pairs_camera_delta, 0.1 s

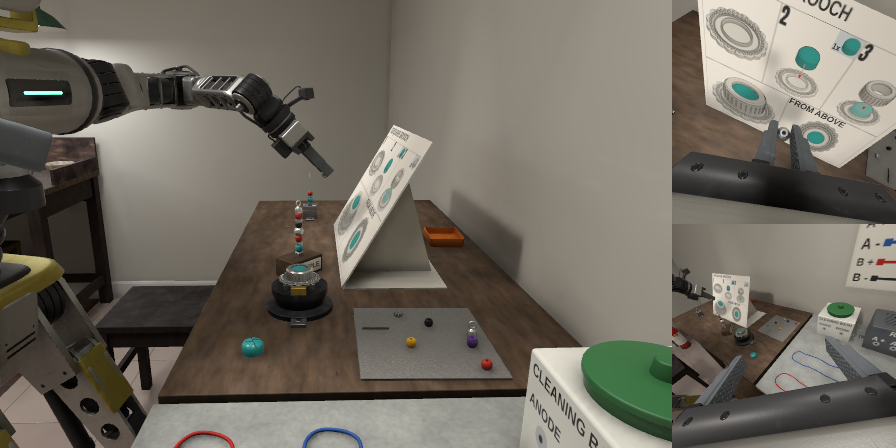R -199 -46 285, 71 21 68, 67 12 -74, 110. L -23 -115 999, 67 65 37, 28 25 -93, 18. Base. Camera 346, 0 -96 -27

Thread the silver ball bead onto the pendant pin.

R: position x=+0 y=+0 z=+0 | L: position x=-14 y=-18 z=+65 rotation rx=+0.5 ry=-5.8 rz=-1.7 grip=-8 | base forward=+0 left=+0 turn_left=+0.0
